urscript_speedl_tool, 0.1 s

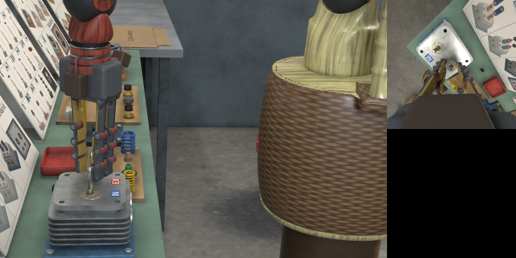R -152 418 962, 0 100 0, -88 0 48, 31. Camera 534, 2 34 94, 100 -5 0

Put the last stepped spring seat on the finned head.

speedl(in_tool([0.006, -0.006, 0.018, 0.00, 0.00, 0.00]), a=5)
rq_move(204)
